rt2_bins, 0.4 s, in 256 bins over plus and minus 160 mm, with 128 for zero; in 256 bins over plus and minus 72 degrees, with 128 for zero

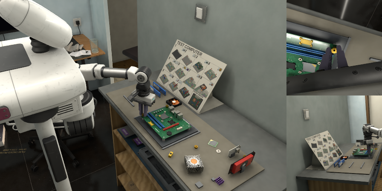R 588 104 58, 0 0 -100, -49 87 1, 14. Base. Camera 84 -765 827, 42 72 -55, 86 -50 0

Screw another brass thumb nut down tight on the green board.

0 128 128 128 127 128 43 255 128 128 128
